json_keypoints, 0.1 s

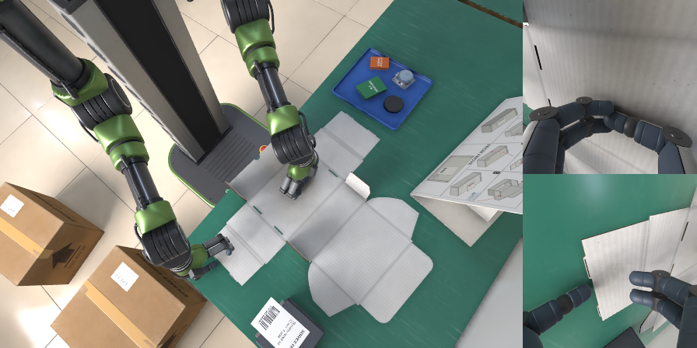R 446 -314 15, 30 43 -85, 7 88 46, 41, tips 0 -29 129, 12 29 131, -12 29 131. L 485 -47 1, 14 -43 -89, 8 90 -42, 0, tips 0 2 125, 12 -5 127, -12 -2 129. Base. Camera 627 -229 846, -29 18 -94, 76 64 -11
{"right": {"points": [410.1, -365.5, 117.2, 443.9, -341.4, 0.5, 448.1, -287.2, 29.0], "thumb": [0.0, -29.1, 128.7], "index": [11.5, 29.4, 130.6], "middle": [-11.5, 29.4, 130.6]}, "left": {"points": [468.3, 4.3, 107.8, 485.6, -38.4, -3.5, 484.1, -56.4, 5.0], "thumb": [0.0, 2.3, 125.0], "index": [11.5, -4.9, 126.6], "middle": [-11.5, -2.0, 128.9]}, "base": [0.0, 0.0, 0.000]}

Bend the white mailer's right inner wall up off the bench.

{"right": {"points": [410.5, -364.6, 114.3, 444.0, -341.0, -2.9, 448.4, -285.1, 26.9], "thumb": [0.0, -30.7, 129.9], "index": [11.5, 29.9, 130.5], "middle": [-11.5, 29.9, 130.5]}, "left": {"points": [467.1, 5.2, 99.8, 484.3, -37.4, -11.5, 482.8, -55.4, -3.1], "thumb": [0.0, -3.6, 120.9], "index": [11.5, 2.1, 125.6], "middle": [-11.5, 3.0, 125.9]}, "base": [0.0, 0.1, 0.000]}
